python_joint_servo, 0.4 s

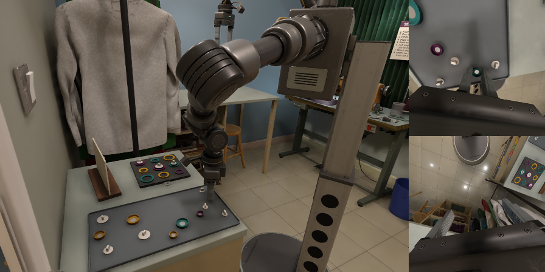R joints 153 -4 -135 100 -27 54 -160, 456 -25 488, 0 0 -100, 0 100 0, 110. L joints 52 78 -103 125 -49 -33 -24, 238 440 22, 0 0 -100, 51 -86 0, 21. Torso joints 898. Base. Camera -74 1021 504, 47 -80 -38, -85 -52 3
right.servo_j([2.674, -0.077, -2.363, 1.750, -0.474, 0.944, -2.793])
right.gripper.move(0.110)
left.servo_j([0.903, 1.356, -1.793, 2.184, -0.852, -0.580, -0.414])
left.gripper.move(0.021)
torso.move(0.898)
base.move(0.000, 0.000, 0.000)

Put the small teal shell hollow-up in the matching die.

right.servo_j([2.672, -0.078, -2.365, 1.747, -0.474, 0.945, -2.795])
left.servo_j([1.005, 1.361, -1.734, 2.251, -1.036, -0.523, -0.283])
left.gripper.move(0.017)
